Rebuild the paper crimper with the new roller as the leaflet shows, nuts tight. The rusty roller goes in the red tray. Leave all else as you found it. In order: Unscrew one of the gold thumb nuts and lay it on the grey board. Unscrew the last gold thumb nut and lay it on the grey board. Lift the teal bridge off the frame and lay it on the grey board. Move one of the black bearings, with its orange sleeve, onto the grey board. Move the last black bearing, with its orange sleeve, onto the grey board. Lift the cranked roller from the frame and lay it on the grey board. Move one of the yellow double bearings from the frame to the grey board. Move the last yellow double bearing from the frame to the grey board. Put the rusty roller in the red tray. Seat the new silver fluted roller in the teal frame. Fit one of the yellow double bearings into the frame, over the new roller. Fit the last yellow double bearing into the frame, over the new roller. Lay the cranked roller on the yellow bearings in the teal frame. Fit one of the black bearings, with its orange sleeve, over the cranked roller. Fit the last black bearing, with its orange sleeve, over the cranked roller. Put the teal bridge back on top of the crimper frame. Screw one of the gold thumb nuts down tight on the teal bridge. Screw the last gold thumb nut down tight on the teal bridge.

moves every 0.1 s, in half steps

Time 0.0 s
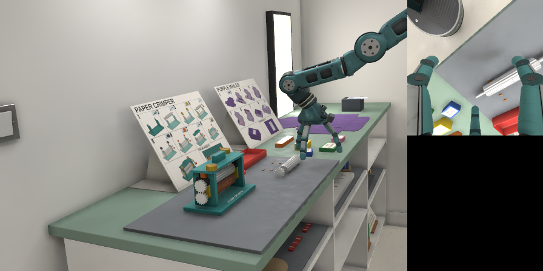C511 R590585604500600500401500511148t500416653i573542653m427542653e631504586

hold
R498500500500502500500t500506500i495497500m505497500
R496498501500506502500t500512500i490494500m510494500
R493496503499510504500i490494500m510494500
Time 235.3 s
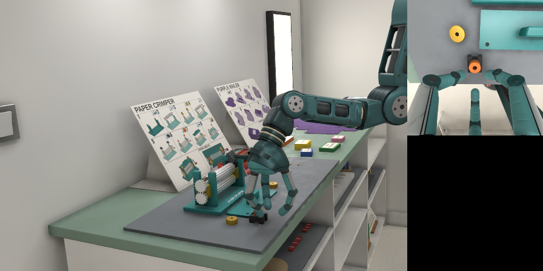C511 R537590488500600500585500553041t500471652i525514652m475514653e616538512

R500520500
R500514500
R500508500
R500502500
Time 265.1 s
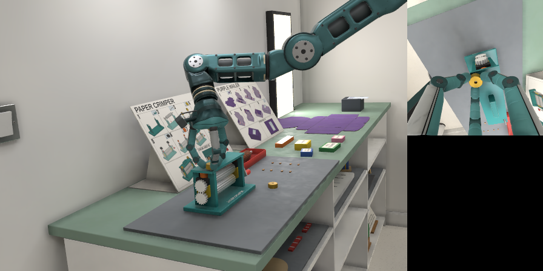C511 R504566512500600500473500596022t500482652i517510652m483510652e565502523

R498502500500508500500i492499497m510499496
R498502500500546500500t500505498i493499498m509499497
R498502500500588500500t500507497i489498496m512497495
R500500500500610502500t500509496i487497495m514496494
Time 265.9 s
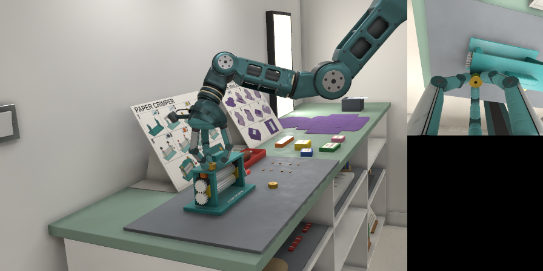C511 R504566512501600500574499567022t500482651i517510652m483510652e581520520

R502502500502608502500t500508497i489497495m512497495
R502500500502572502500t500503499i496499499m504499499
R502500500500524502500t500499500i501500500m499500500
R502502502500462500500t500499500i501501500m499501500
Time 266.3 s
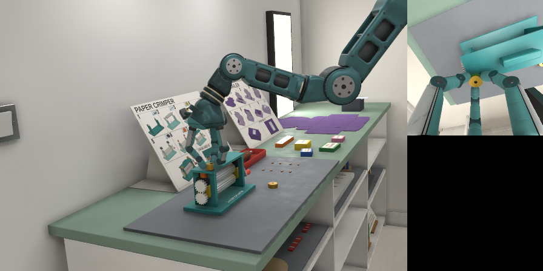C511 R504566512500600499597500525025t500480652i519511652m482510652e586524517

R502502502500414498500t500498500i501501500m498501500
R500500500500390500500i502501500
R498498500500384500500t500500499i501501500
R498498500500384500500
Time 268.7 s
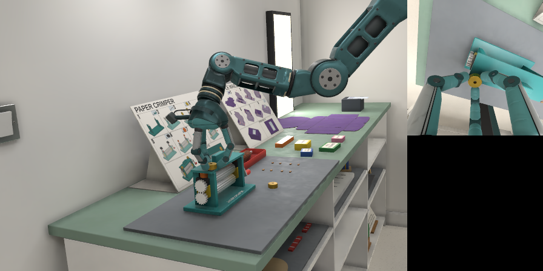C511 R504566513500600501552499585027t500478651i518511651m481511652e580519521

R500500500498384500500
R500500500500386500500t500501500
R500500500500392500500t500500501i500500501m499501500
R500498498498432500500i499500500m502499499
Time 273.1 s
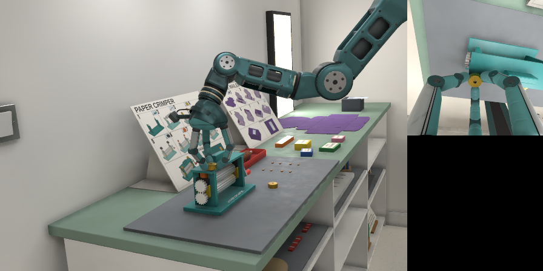C511 R504566512501600501569499573026t500478651i518510652m482510651e582521520

R498500500498384500500
R498500500498384500500
R498498500498386500500
R500498500498394500500t500500501i501501501m498501501
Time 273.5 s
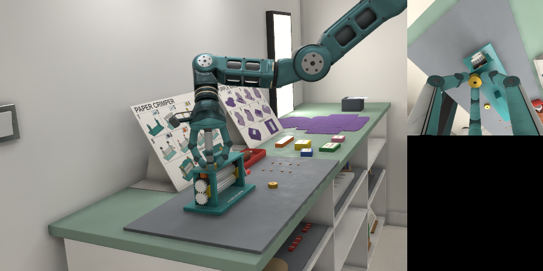C511 R504567513500600500494500600026t500478651i518510652m482511651e570509523

R500498500498432500500t500499501i499500500m501500500
R500500500500482500500t500503499i494496498m506497498
R500500500502542500500t500508496i488493494m512493494
R500500500502586500500t500509496i488493494m513493494
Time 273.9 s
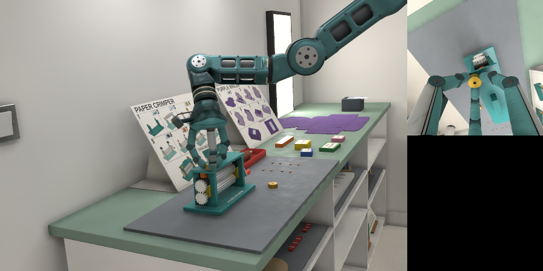C511 R504567513500600501494499600023t500480651i516509651m482510651e567505524

R502500500500610500500t500504498i493496496m508495496
R502500500500614500500t500504499i492496496m509495496
R502500500500614502500t500505498i491495495m510494495
R502500498500614502500t500507497i489494494m512493494
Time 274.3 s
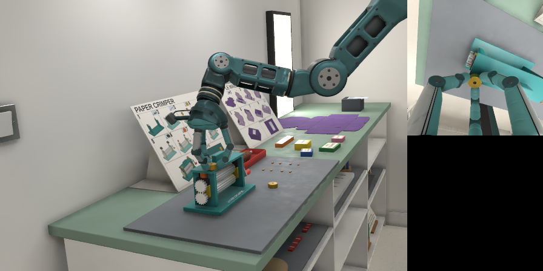C511 R504567513501600500560499580023t500480651i516509651m482510651e579519521

R500498498500614502500
R500498498500606500500t500505498i492495496m509495496
R500498498502570500500t500501500i497498499m503498499
R500498498502522500500t500499500i501500500m499500500
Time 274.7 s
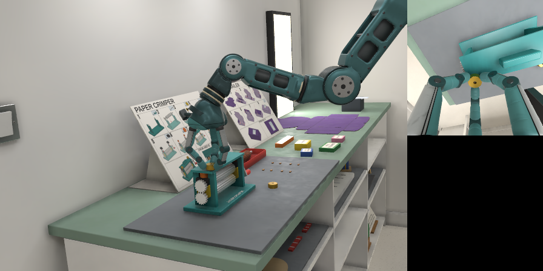C511 R504567513500600499598500522024t500480651i517510651m482510652e586524517

R500500498502462500500t500499500
R500500500500414500500
R500500502500390500500
R498500502500384500500
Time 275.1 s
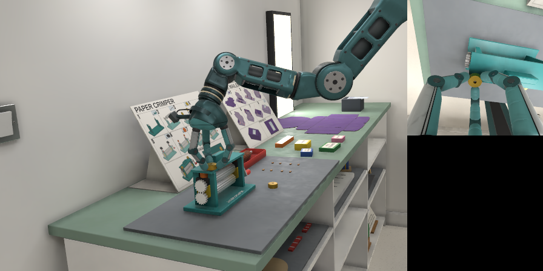C511 R504567513500600500576499565026t500478651i518511652m482511651e582521520

R498500500500384500500
R498500500498384500500i498499499
R500500500498386500500
R500498500498394500500t500500501i502501501m501500501
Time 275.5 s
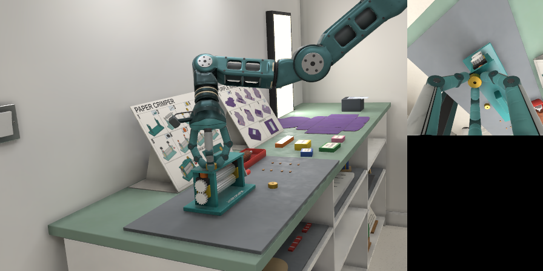C511 R504567513500600500494500600026t500478651i518510651m481511652e571509523

R500498498498432500500t500499501i499500500m501500500
R500498500500482500500t500503499i495497498m506497498
R500500502502542500500t500507497i489494495m511494495
R500500502502586500500t500508496i489494494m512493494
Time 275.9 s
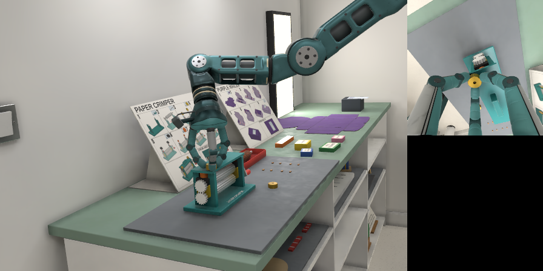C511 R504567513500600501494499600023t500479651i516509651m483510652e567505524

R502500500500610500500t500506498i493496497m509495496
R502500498498614500500t500506498i492496497m510494495
R502500498500614500500t500507497i491495496m511493494
R500500498500614500500
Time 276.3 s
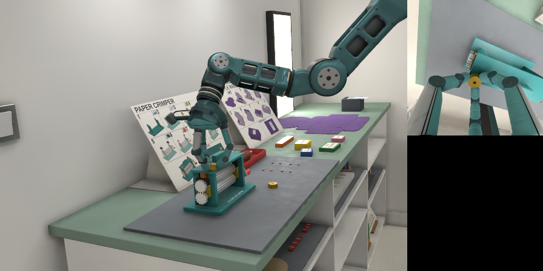C511 R504567513501600500560499580023t500480651i516509651m483510651e579519522

R500500498502614502500
R500498498502606502500t500505498i493496497m508495496
R500498498502570502500t500502500i498499499m503498499
R498500498502522502500t500499500i501500500m499500500
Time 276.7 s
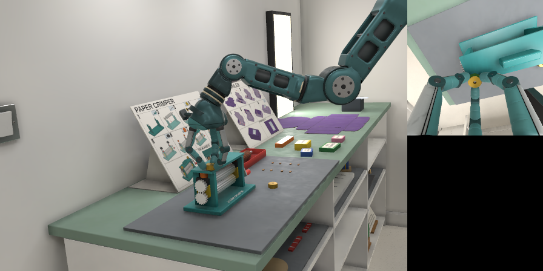C511 R504567513500600499598500522024t500479652i517510651m482510652e586524517

R500500498502462500500t500499500
R500500500500414498500
R498500502500390500500
R498500502500384500500
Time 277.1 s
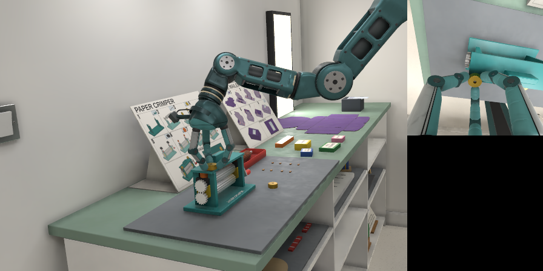C511 R504567513500600500569500573026t500478651i518510651m482511652e582521520

R498500500500384500500
R498500500498384500500
R498498500498384500500
R500498500498392500500t500501500i498499499
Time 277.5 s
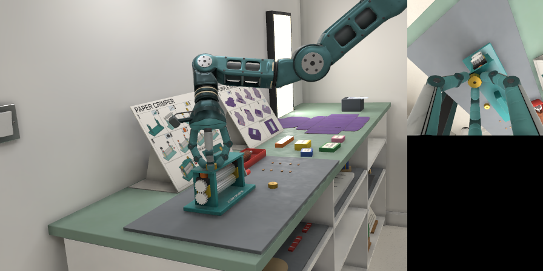C511 R504567513500600500493500600026t500478651i518510651m482511652e570509523

R500498498498432500500
R500498498498474500500
hold
hold
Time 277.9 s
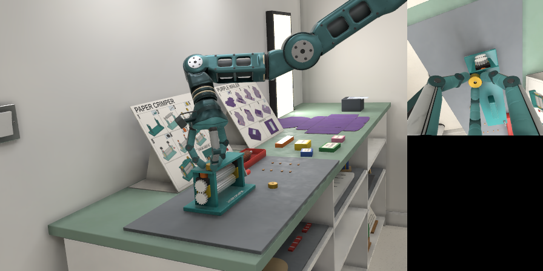C511 R504566512500600499473501596026t500479651i518510651m481511652e565502524

Rt500500501i502501501m499501501
R500502500502510500500i499499500m502499499
R500502502502546500500t500503499i495497498m506496498
R500502502502586500500t500504498
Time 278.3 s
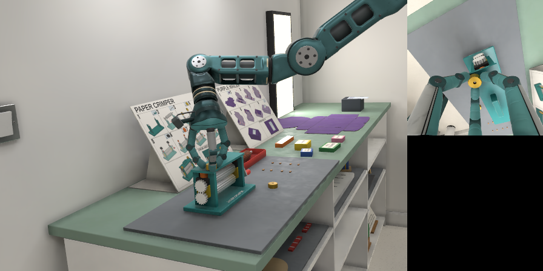C511 R504567513500600500485500599025t500479652i518510651m482511652e567505524

R502500500500608500500i495497498
R502500498500614500500t500506498i494497498m506496497
R500500498500616500500t500507497i493496497m508495496
R500500498500614502500t500508497i491495496m509495496
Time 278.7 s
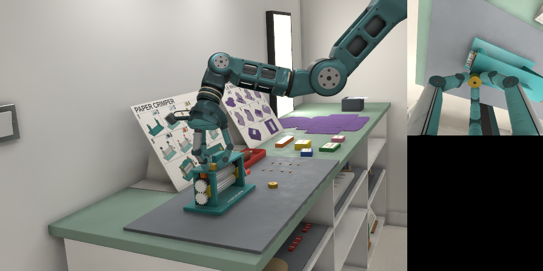C511 R504567513501600500568499573023t500480652i517510651m483510651e579519521

R500500498500612502500t500508496i490494495m510494495
R500498498500606502500t500507497i492495496m508495496
R498498498500570502500t500502499i497498499m502498499
R498498500502522500500t500499500i501500500m499500500
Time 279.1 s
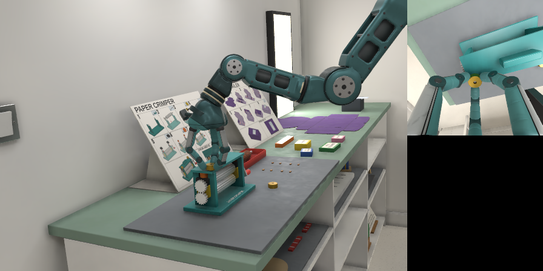C511 R504567513500600499598501522024t500479652i517510652m483510652e586524517

R500498500502462498500t500498500i501501500m498501500
R500500500500414498500
R500502500500390500500
R498500502500384500500
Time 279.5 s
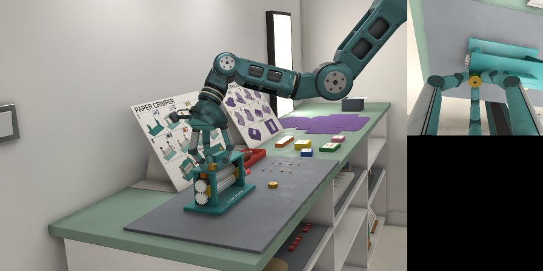C511 R504567512500600501569499573027t500478652i519511652m481511651e582521520

R498500500498384500500
R498498500498384500500
R500500500498384500500
R500498500498392500500t500501501i499500501m501500501
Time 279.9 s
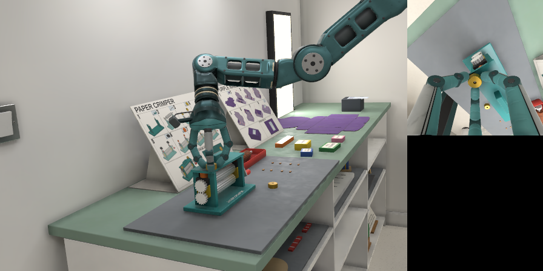C511 R504567513500600500494500600027t500478652i519511652m481511652e571509523

R500498500498432500500t500501500i499499500m501499500
R500498500500482500500t500505498i493496497m507496497
R500502500502542500500t500509496i488493494m512493494
R500500500502588500500t500506498i492496497m509495496
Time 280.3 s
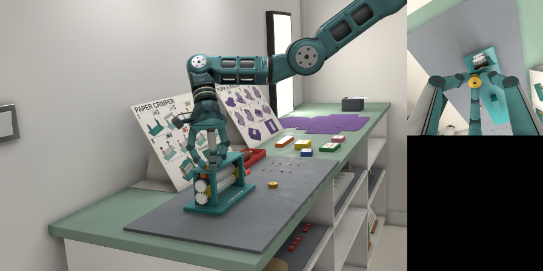C511 R504567513500600501494499600023t500480651i516509651m482510651e567505524

R502500500500610500500
R502500500498614500500t500506498i493496497m509495496
R500500498500614500500t500507497i491495495m510494495
R500500498500614500500t500508496i490494494m511493494
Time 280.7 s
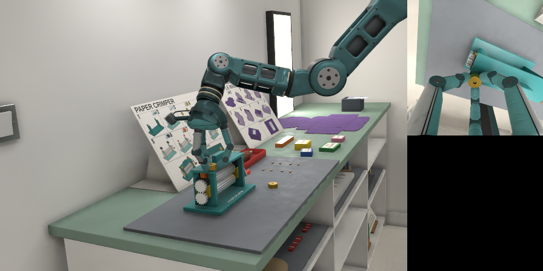C511 R504567513501600500560499580023t500480651i516509651m482510651e579518522

R500500498502614502500
R500500498502606502500t500506498i492496497m509495496
R500498498502570502500t500502499i497499499m503498499
R500498498502524502500t500499500i501500500m499500500
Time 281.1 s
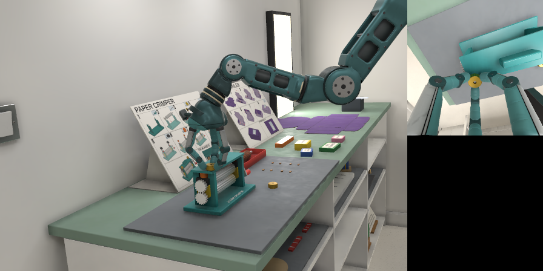C511 R504567513500600499598500522024t500480651i517510651m482510652e586524517

R500500500502462500500t500499500m499501500
R500500500500412498500t500499500i501500500
R500500500500388500500
R498500500500384500500
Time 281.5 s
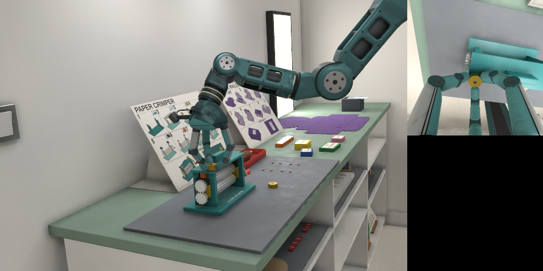C511 R504567512500600500568499573027t500478652i519511652m481511652e582521520

R498500500500386500500i499499499
R498498500498384500500
R498500502498384500500
R498498500498392500500t500501501i502501501m501500501
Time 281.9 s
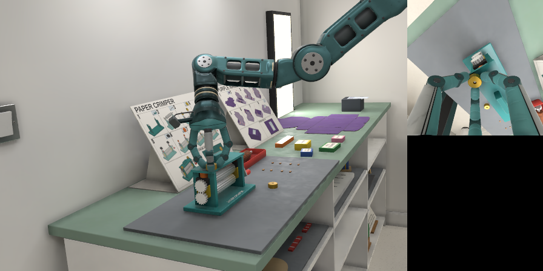C511 R504567513500600500493500600027t500478652i518510651m481511652e570509523

R500498498498434500500i499500500m501499500
R502498500500482500500t500505498i494497498m507496497
R502502502502542500500t500508496i489494495m511493494
R500502502500588500500t500506497i491495496m509495496
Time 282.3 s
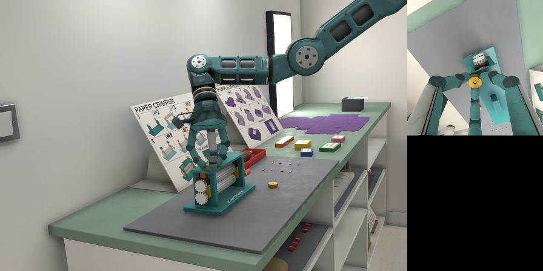C511 R504567512500600501493499600023t500480651i517510651m483510651e567505523

R500500500500610500500t500505498i493496497m507496497
R500500500500614500500i492495497m508495497
R500500500500614500500t500507497i491495496m510494496
R502500500500614502500t500508497i489494495m511493495
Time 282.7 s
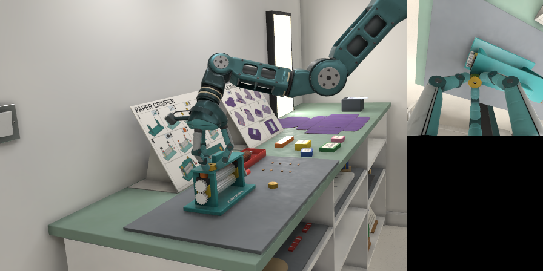C511 R504567513501600500560499580023t500480651i517510651m483510652e579518521

R502500498500614502500
R500500498500606502500t500506497i492495496m508495496
R500500498500570500500t500502499i497498499m503498499
R500498498500522500500t500499500i501500500m499500500
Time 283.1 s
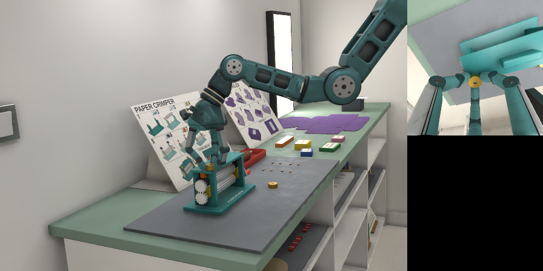C511 R504567513500600499598500521024t500480651i517510651m483510652e586524517

R500500500500460500500t500498500m499501500
R500500500500412500500m499501500
R500500500500390500500
R498500500500386500500
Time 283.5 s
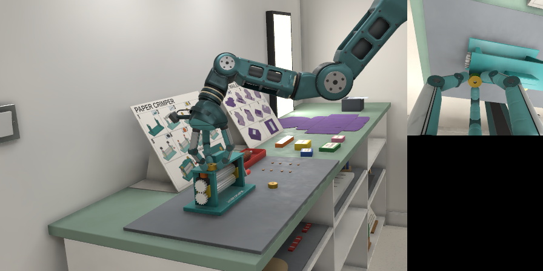C511 R504567513500600500569500573027t500478651i518511652m481511652e582521520

R498500500500384500500
R498500500500384500500
R500498500498386500500t500501500
R500498500498394500500
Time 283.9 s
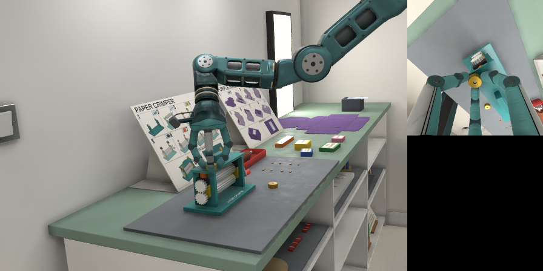C511 R504567513500600501504499600027t500478651i518511651m481511652e571510523

R500498498498430500500
hold
R502500500500496498500
hold
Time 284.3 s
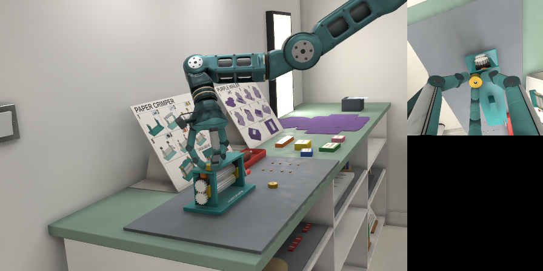C511 R504567512500600500473500596027t500479651i518511652m481511652e565502524

R500500500500500500500
Rt500500501i502501501m502499500
Ri499499500m502499499
R500500502500510500500t500504499i494497498m507496497
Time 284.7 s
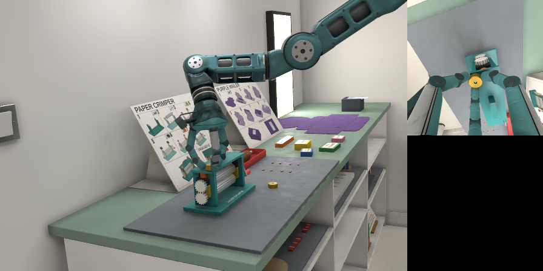C511 R504567512500600500473500596027t500479652i519511652m481511652e565501524

R498500502502548500500t500508497i489494495m511494495
R500502500502588500500
R500500500500608500500t500505497i494496497m508495496
R500500500500614502500t500505497i493496496m509495495
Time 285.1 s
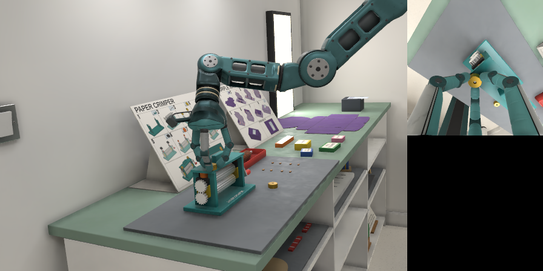C511 R504567513501600500533500594023t500480651i517510651m483510652e574513523

R500500500500614502500t500507497i491495496m510494495
R500500500500614502500t500508497i490494495m512493494
R500500500500614500500
R500498498500606500500t500506498i493496497m509495496
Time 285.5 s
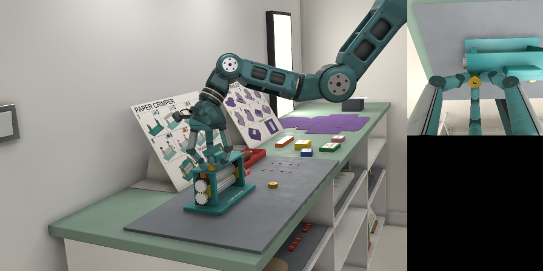C511 R504567513501600500591499541022t500480651i516509651m483510651e584522519

R500498498500568502500t500502499i498499499m503498499
R500498500500522502500t500499500i501500500m499500500
R500500500500462500500t500498500
R500500500502414498500
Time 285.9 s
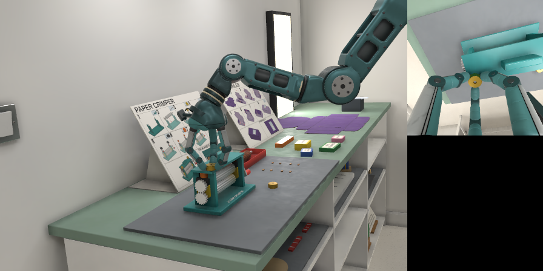C511 R504567513500600500592500540026t500478652i518510651m481511652e585524518

R500500500500388498500
R500500500498384500500
R498500500498384500500
R498500500500384500500
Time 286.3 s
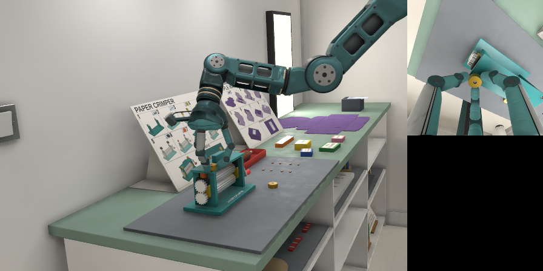C511 R504567513500600501543499590026t500478652i518510651m482511651e577516522

R498500500500386500500
R500498500498394500500t500501501i502501501m498501501
R500498498498432500500t500501500i499500500m501499500
R500498500498482500500t500505498i494496497m506496497
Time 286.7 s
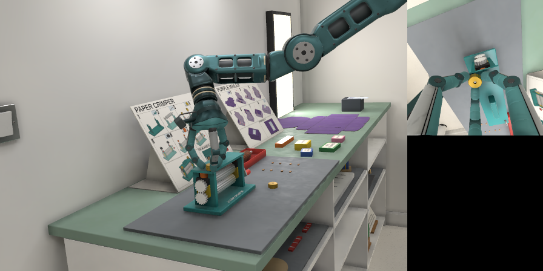C511 R504567512500600500474500597027t500479652i519511652m481511652e565502524

R500502502500542500500t500509497i488493495m512493495
R500500502500586500500t500504498i493496497m507496497
R502500500500610500500t500505498m507496497
R502500500500614500500t500506497i493496497m508495496
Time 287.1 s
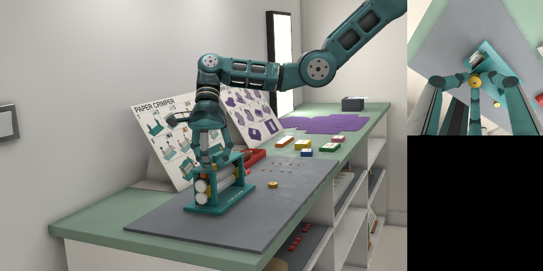C511 R504567513500600500524500597023t500479652i517510651m483510651e574513523

R500500498500614500500t500508497i491495496m510494496
R500500498500614500500t500509496i490494495m511493495
R502500498502614502500
R500500498502606502500t500506497i492495496m509495496
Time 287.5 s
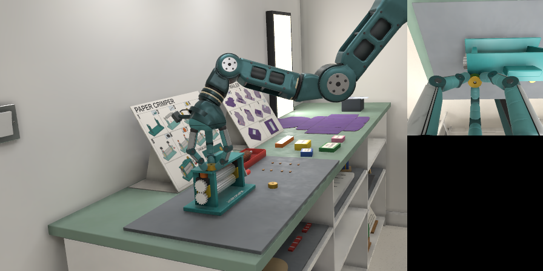C511 R504567513501600500591500542022t500480651i517510651m483510651e584522519

R500500498502572502500t500502499i497498499m503498499
R500498500502524500500t500499500i501500500m499500500
R500500500502462500500t500499500i501501500m498501500
R500500500500414500500
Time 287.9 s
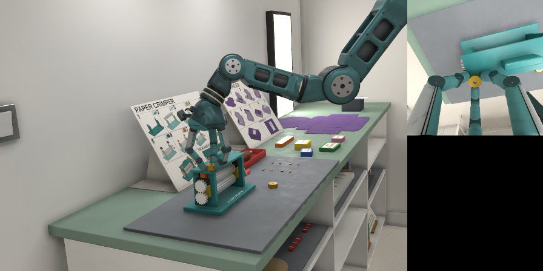C511 R504567512500600500592500540026t500478651i519511652m482511652e585524517

R500500500500388500500
R498500502500384500500
R498500502498384500500
R498500500498386500500
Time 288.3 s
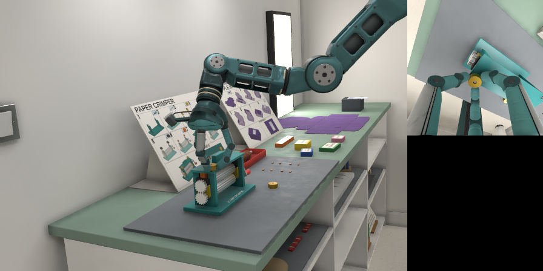C511 R504567513500600500533500594027t500478651i519511652m481511652e577516522

R498498500498386500500
R500498500500392500500t500498501i499500501m501499501
R500498500498432500500t500501500i499499499m502499499
R500500498498482500500t500505498i493496497m507496497
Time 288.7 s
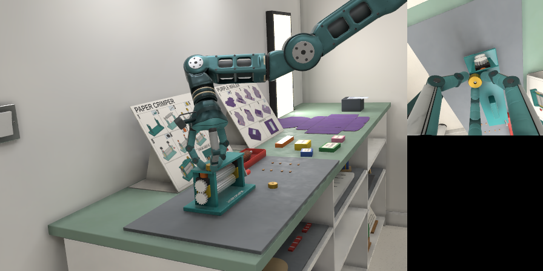C511 R504567512500600500474500597026t500478652i518510652m481511652e565502524

R500500500500542500500t500510496i488493494m513493493
R500500500502586500500
R500498500502610500500t500504498i494496497m508495496
R502498500500614500500t500505498i493496497m509495496
